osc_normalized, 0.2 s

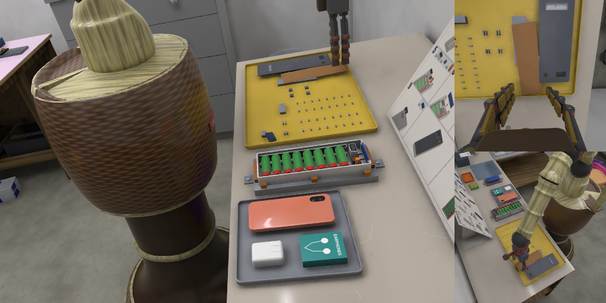R 527 272 821, 0 1 -100, -9 100 1, 74. Camera 435 -822 1314, -20 79 -58, 98 11 -19

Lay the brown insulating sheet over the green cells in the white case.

[0.000, 0.004, -0.010, -0.001, 0.002, 0.009, -0.12]
